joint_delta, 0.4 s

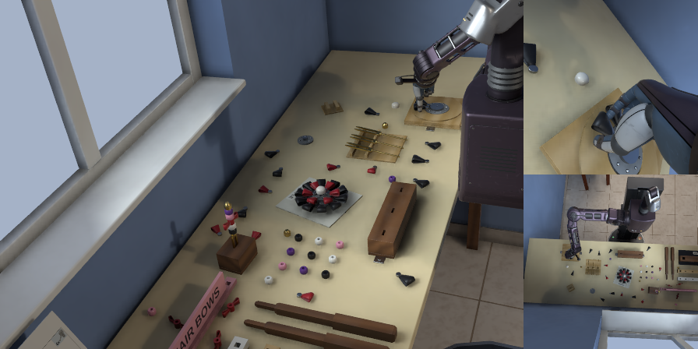R joints 3 104 -41 104 49 -52 109, 332 -566 35, 0 0 -100, 30 -95 0, 16, tips 13 18 105, 13 56 105, 6 37 61, -8 34 54, -18 33 48. Torso joints 629. Base. Camera -41 1184 1021, 39 -73 -55, -91 -39 -13

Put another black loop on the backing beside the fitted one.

R498485522489505484482505t500501500i499511500m499500501r500500500l500500502 B500500500
